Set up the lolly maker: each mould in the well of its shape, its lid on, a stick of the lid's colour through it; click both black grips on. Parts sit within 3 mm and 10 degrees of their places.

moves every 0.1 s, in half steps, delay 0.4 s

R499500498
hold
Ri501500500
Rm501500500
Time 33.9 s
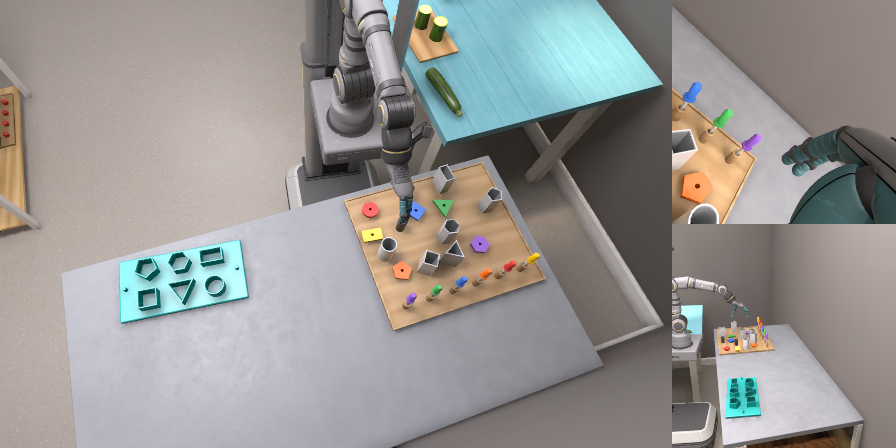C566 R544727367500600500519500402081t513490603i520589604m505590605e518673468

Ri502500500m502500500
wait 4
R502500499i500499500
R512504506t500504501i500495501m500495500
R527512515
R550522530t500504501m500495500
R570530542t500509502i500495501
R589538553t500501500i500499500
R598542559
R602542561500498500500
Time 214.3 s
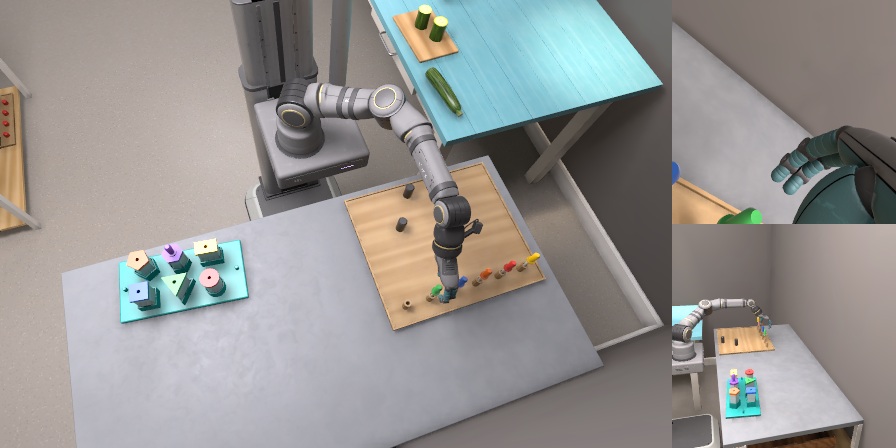C566 R574758326500600499507499400043t513511604i520567605m506568605e539715425

R499524498t500508500i500495500m500494500
R499514498t500502500i500495500m500496500
Ri500499499m499498499
Rt501506498i499496499m499495498
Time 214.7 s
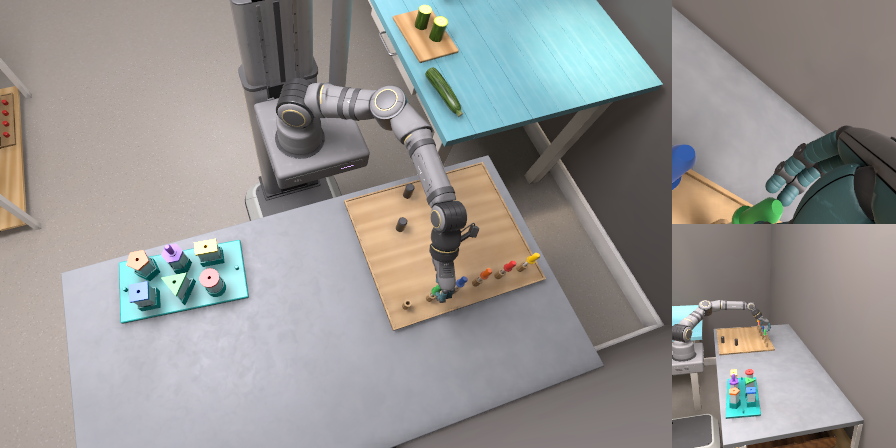C566 R574765326500600500507500400019t513523604i520555605m506554606e540716425

Rt501513495i499495498m499494497
R497500500t501514495i499494498m500494497
R497496500t501514495i499492497m500494497
R497482500t501513496
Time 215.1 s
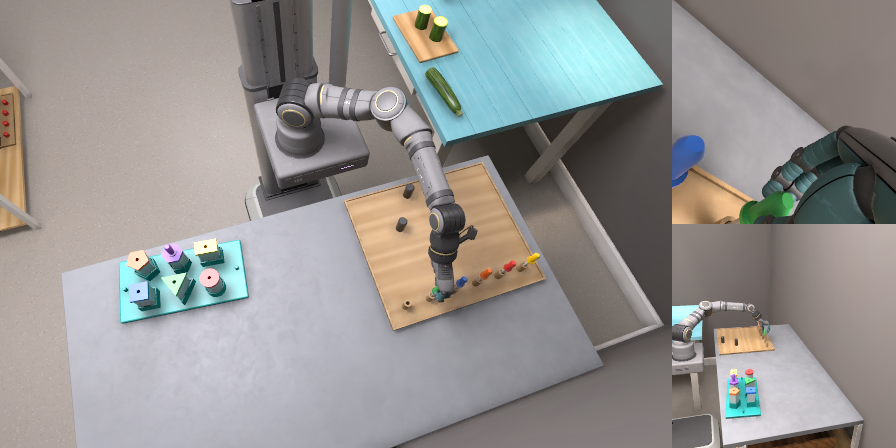C566 R574767326500600500507500400010t513527604i520550605m505549605e540717425

R497464500
R494440499i498493498
R487422500
R459420499e486464505
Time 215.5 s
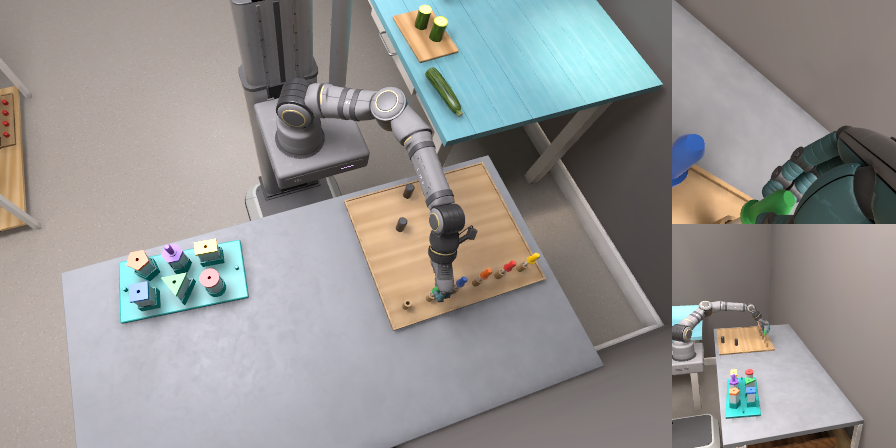C566 R574766326500600500507500400008t513528604i520550605m505548605e540717425

R426432499e485456517
R394452500e482448526
R377466501
R367478501500502500500
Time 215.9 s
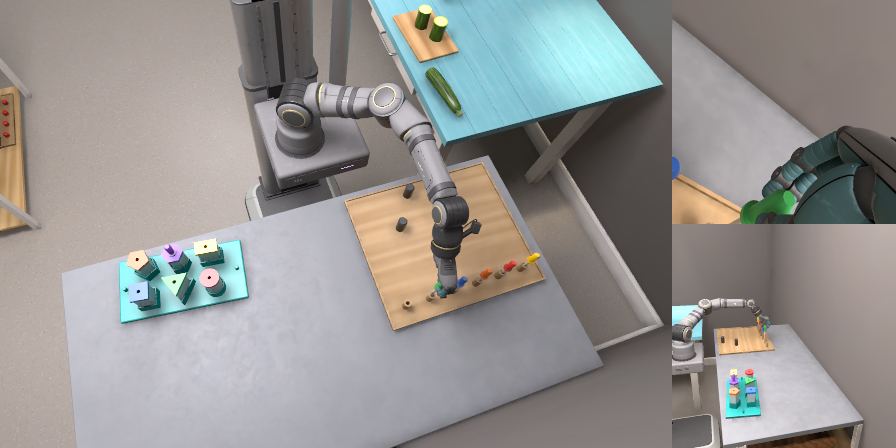C566 R572755326500600500507500400008t513528604i520550605m505548605e538712425

R364484501
R364486501500504500500
R364488501e461456505
R364488501e460460500
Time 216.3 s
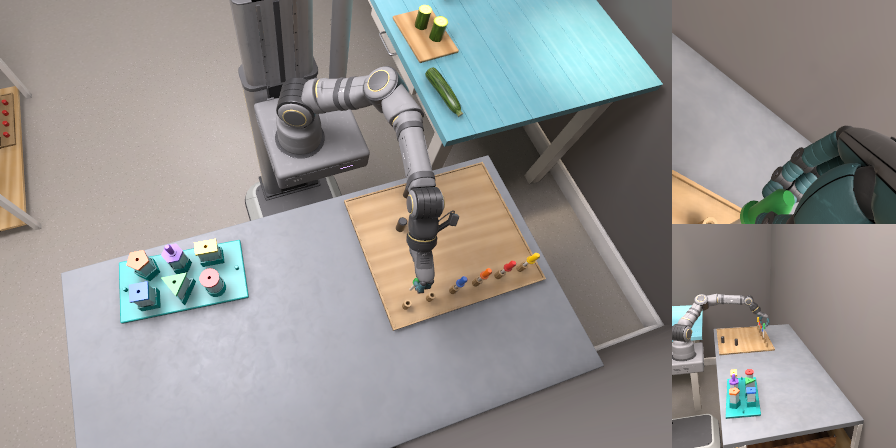C566 R555748326501600500507500400008t513528604i520550605m505548605e535705429

R364488501498502501500
R364488501498504501500
R364488501
R364488501
